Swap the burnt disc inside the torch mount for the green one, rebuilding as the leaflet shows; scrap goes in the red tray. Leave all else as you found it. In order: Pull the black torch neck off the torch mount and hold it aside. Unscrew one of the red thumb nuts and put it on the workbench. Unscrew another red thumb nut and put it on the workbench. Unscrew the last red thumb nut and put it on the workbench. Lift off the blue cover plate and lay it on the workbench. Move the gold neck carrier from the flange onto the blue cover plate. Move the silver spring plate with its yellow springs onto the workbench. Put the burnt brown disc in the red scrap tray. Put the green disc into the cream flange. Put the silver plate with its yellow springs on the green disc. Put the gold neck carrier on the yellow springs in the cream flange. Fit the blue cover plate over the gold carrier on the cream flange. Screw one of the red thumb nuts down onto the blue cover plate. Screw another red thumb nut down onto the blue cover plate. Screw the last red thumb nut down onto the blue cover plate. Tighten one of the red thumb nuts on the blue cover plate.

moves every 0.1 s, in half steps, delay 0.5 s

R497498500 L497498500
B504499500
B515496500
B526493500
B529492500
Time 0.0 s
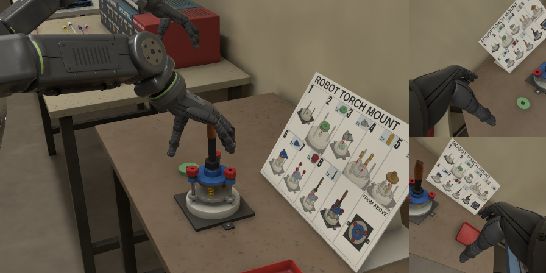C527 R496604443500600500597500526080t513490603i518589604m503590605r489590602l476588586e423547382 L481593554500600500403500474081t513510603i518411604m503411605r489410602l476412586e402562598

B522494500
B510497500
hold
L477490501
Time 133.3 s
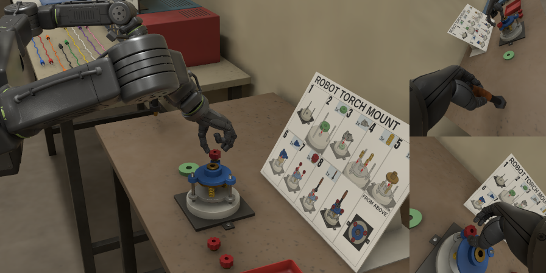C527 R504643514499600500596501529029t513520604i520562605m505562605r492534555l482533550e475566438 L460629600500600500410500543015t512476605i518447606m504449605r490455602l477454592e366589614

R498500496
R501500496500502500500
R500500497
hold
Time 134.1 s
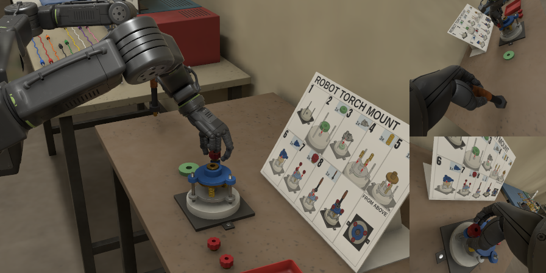C527 R504647514500600500587500450037t512514605i520564606m506564605r492534556l482533550e471566460 L460629600500600500410500543015t513476605i518447606m503449606r490455602l477454592e366589614

Rt500505500i500494500m500494500
Rt500505500i500494500m500494500
Ri500494500m500494500
Rt500499500i500494500m500494500
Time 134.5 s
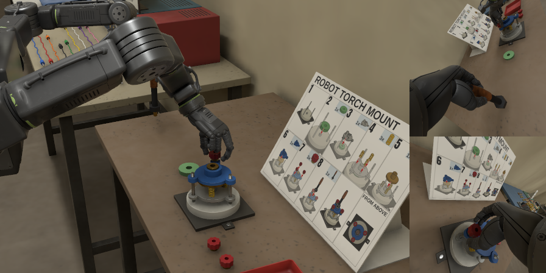C527 R504647514500600500586500450037t512514605i520564606m506564605r492534556l482533550e471566460 L460630600500600500410500543015t513476605i518447606m503449606r490455602l477454592e366589614

Rt500502499i500497499m500499499
Rt501510498i499495498m500497498r500500499l500500499
Rt502518495i499493497m499494497r500500497l500500498
Rt502521494i499491497m499492497
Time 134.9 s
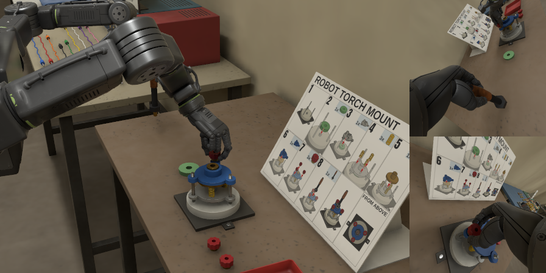C527 R504647514500600500586500450024t512520605i520556606m506556606r492534556l482533550e471566460 L460630600500600500410500543015t513476605i518447606m503449606r490455602l477454592e366589614

R500498497500482500500r500500497l501500498
R500498497500448500500t502518495i498490497m500492497l501500498
R500498497500418500500r500500498
R497498498500402500500r500500498l500500498e523508415
R498498496500400500500e528526401
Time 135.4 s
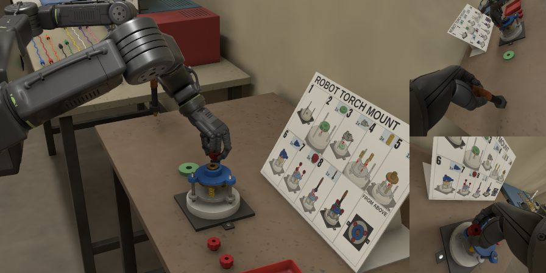C527 R504647514500600500586500450021t512520604i520554605m505555605r492534555l482533549e471566460 L460630600500600500410500543015t513476605i518447606m503449606r490455602l477454592e366590614

R498498496500400500500r500500498l500500498
R498498496502398501500
R498498496502398501500e503506428
R498498496502398501500t499518495r500501498l500501499
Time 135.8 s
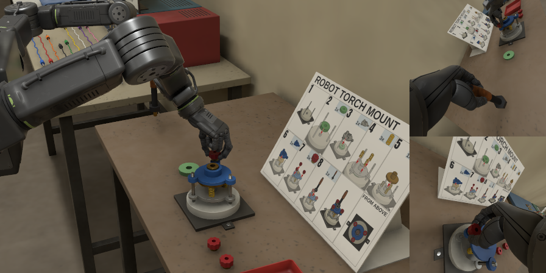C527 R504647514500600500596500473020t513521604i520554605m505554605r492533552l483533547e472564455 L460630600500600500410500543015t513476605i518447606m503449606r490455602l477454592e366589614

R498498496502398501500e502518447
R498498496502400501500
R500498497503402500500e512564457
R500498497503402500500r499501499l500501499
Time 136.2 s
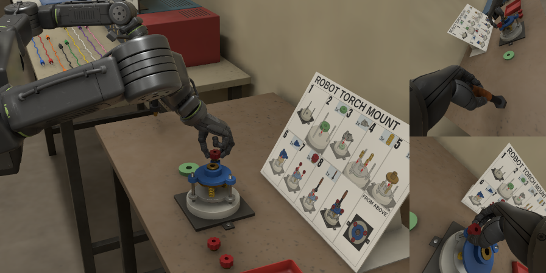C527 R504647514500600499596500526020t514521604i520554605m505554605r492533550l482533545e475567439 L460629600500600500410500543015t513476605i518447606m503449606r490455602l477454592e366589614

R501496496503400500500
R499494494504414501500
R498494496503446502500
R498494496
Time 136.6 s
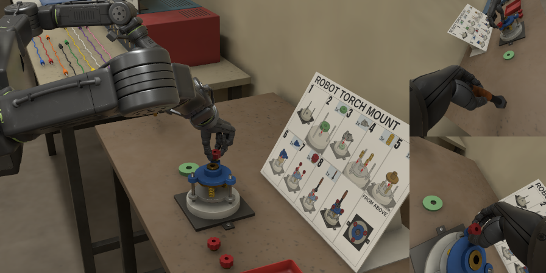C527 R503647514499600498556502583020t513522604i520555606m505555605r492534548l482534544e476569429 L460630600500600500410500543015t513476605i518447606m503449606r490455602l477454592e366590614

hold
hold
R500494497
L498496496
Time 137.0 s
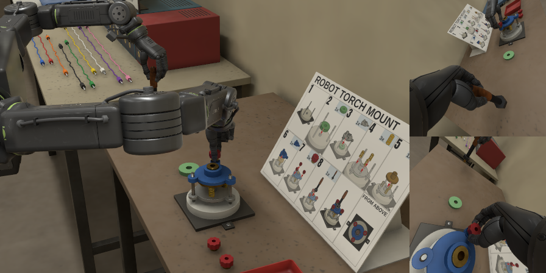C527 R504646514501600499501501600020t513522604i520555606m505555605r491535547l482535543e478584424 L460630600500600500410500543015t513476605i518447606m503449606r490455602l477454592e366589614

hold
Rt499509497i499494498m500495498r500501500
R498492496t500501500i500499500m500499500r500501500
Rt500499500i500501500m500501500r500499500
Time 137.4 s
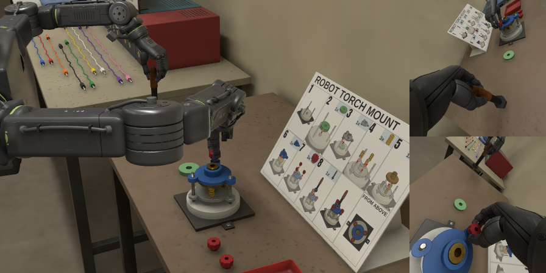C527 R503646514500600499491501600020t513522604i520555606m505555605r491535547l482535543e478587425 L460630600500600500410500543015t513476605i518447606m503450606r490455602l477454592e366589614

R498490496t500499500i500501500m500501500r500499500
R498492496500512500500t500498500i500502500m500502500
R500492497500536500500t500497500i500502500m500502500
R500492497500562500500t500493500i499508499m500508499r500500502l500499501e492438497
R500494497501582498500t500495500m500506499r500499503l500498504e488414509
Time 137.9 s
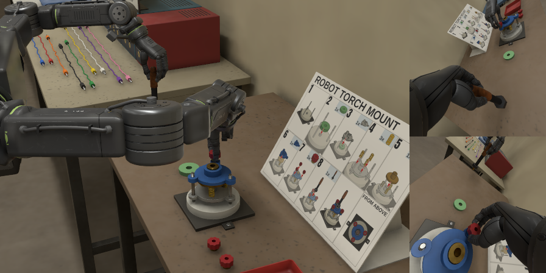C527 R504646514500600500491500600022t513521605i521556606m505556606r491536547l482535543e478587425 L460630600500600500410500543015t513476605i518447606m503449606r490455602l477454592e366589614

R495498496501594498500i499504500r500499506l500499503e489428515
R494500498500600500500e497472515
R496500499503606500500i500499500l500500501
R500500500501614498500r500500502l500500501
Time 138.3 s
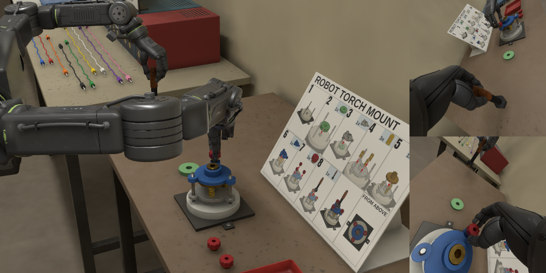C527 R504645514500600499504501600028t513519605i521559606m505559606r492535547l482535543e478585424 L460630600500600500410500543015t513476605i518447606m503450606r490455602l477454592e366589614

R502500501502620497500l500500501e506502566
R500502500500622497500r500500502l500500501e501492590
R498504499500618497500l500500501e492476606
R497504498498612499500l500500501e483468611
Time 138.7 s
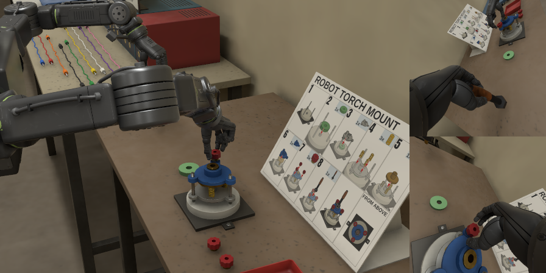C527 R503645514499600499557502582037t513515605i520565606m505564605r492533553l482534546e476573425 L460630600500600500410500543015t513476605i518447606m503450606r490455602l477454592e366589614

R497504498498602499500l501499503e473462614
R498504496498592499500l501499502e465462608
R498502496498576499500e464468593
R497500498498548499500
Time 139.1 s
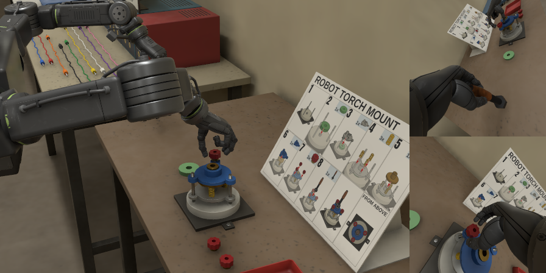C527 R504645514499600500597501523037t513514605i520564605m505564605r492533555l481534547e477573435 L460630600500600500410500543015t513476605i518447606m503449606r490455602l477454592e366589614

hold
hold
hold
hold
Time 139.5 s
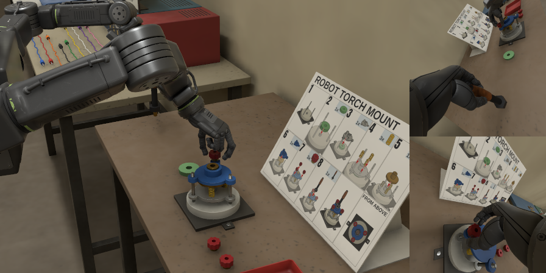C527 R504647514500600501593500463037t513514605i520564605m505564605r492533556l482533550e473567454 L460630600500600500410500543015t513476605i518447606m503449606r490455602l477454592e366589614

hold
hold
hold
hold
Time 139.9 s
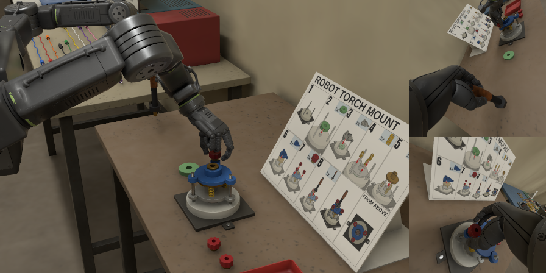C527 R504647514500600500586500450037t513514605i520564605m505564605r492533556l482533550e470565461 L460629600500600500410500543015t513476605i518447606m503449606r490455602l477454592e366589614

Rt500504500i500496500m500496500
R498500499t500505500i500495500m500495500
Rt500505500i500495500
Rt500505500i500495500m500495500
Rt500504500i500495500m500495500
Rt500502500i500495500m500495500
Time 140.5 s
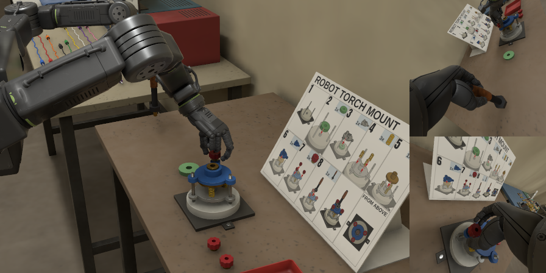C527 R504647514500600500587500450037t513514605i520564605m505564605r492533556l482533550e470565461 L460630600500600500410500543015t513476605i518447606m503449606r490455602l477454592e366589614

Rt500499500i500495500m501500500
Rt500506498i500498499m500498499
Rt501514497i499496499m500495498r500500498l500500498
Rt501517496i499495498m499493498
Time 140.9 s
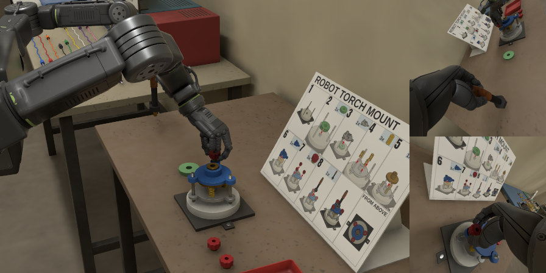C527 R504647515500600500587500450025t513520605i520557605m505558605r492533556l482533550e470565461 L460630600500600500410500543015t513476605i518447606m503450606r490455602l477454592e366589614

R498498496500490500500t501513497m500494498r500500497l501500498
R501498496500460500500t501513497i499493498m500493498l501501498e502486477
R501498496500428500500r500500498
R498498496500406500500t501515496r500500498l500500498e526510415
R498498496502400501500t501517495m500493497r500500498l500500498e532526399
R501498496502398501500t501519494i499492498m500492497r500500498
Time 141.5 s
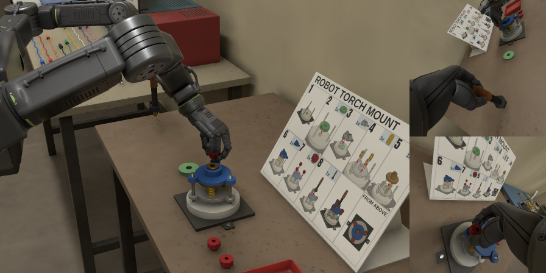C527 R503647515500600500587500450021t513522604i520555605m505556605r492533554l482533548e470565461 L460630600500600500410500543015t513476605i518447606m503449606r490455602l477454592e366589614

R501498496502398501500r500500498l500500498 Lt501486496m500502499
R500498497500398500500t499519494r500501498l500501498e506506428
R497498498500398500500e507520430
R498498496502398501500
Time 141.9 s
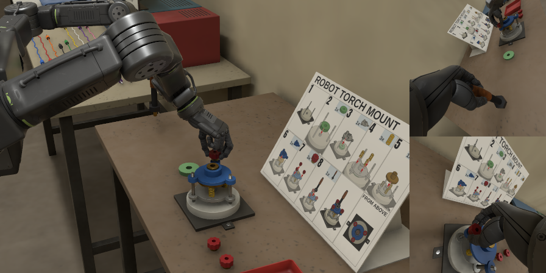C527 R504647514500600500597500476021t514521605i520554605m505555605r492533552l483534546e472563454 L460629600500600500410500543015t513476605i518447606m503449606r490455602l477454592e366589614

R499500494502400501500e507540443
R501498496504402501500r500501499l500501500
R501498498504402501500
R501496498503402500500
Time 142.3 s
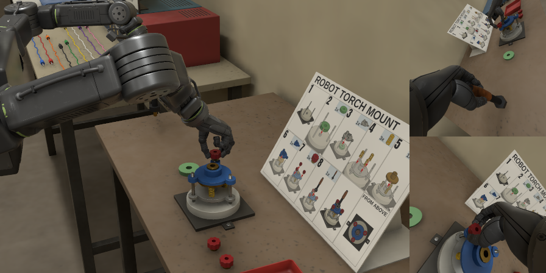C527 R504647514499600499590501544020t514522604i520555605m505555605r492533549l482534544e475566437 L460629600500600500410500543015t513476605i518447606m503450605r490455602l477454592e366589614

R500496497504406501500
R500494497504436501500t500517495i498491497m499491496r499501499
hold
hold
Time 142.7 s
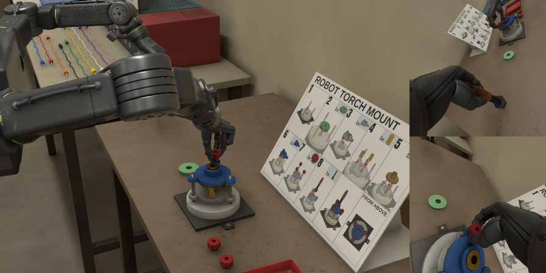C527 R503647514499600498554502584020t513523604i520555605m505556605r492534548l482534543e476572428 L460630600500600500410500543015t512476605i518448606m503450605r490455602l477454592e366590614

R500496497500498500500
hold
hold
hold
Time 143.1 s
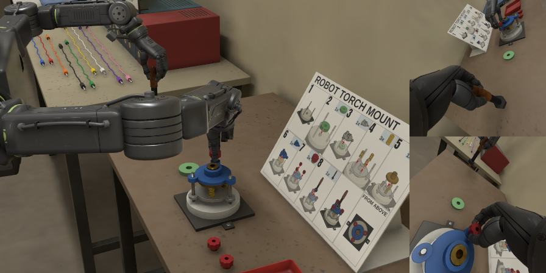C527 R503646514500600499495501600020t513523604i520555605m505556605r492535547l482535543e478586425 L460629600500600500410500543015t512476605i518448606m503450605r490455602l477454592e366590614

R500492497
R500486497 Lt503486496
R497480498
R494476498
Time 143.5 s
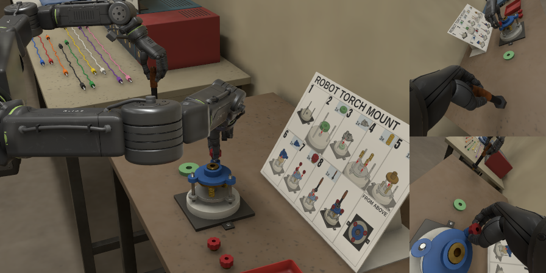C527 R504646514500600500491500600020t513522604i520555605m505556605r491536547l482535543e478587425 L460629600500600500410500543015t512476605i518448606m503450605r490455602l477454592e366590614

R486478502500508500500
R476486505500516500500e497468500
R459512512500534500500
R444536516500550500500
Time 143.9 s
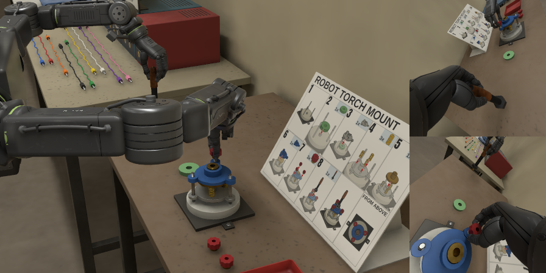C527 R504645514500600500491500600020t513522604i520555605m504555605r491536547l482535543e478586425 L460629600500600500410500543015t512476605i518447606m503450605r490455602l477454592e366590614

R433554517500560500500e494442535
R425560517500562500500e499472539
R420566521502564501500e508526536
R421568524503566500500e514568542
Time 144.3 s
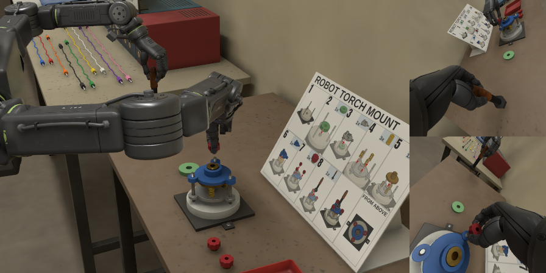C527 R502642515500600500496500600020t513522604i520555605m504555605r491536547l482535543e478583424 L460629600500600500410500543015t513476605i518447606m503450605r490455602l477454592e366590614

R432558522504566498500
R446546520504558498500
R461538513504542498500
R472534507501524498500
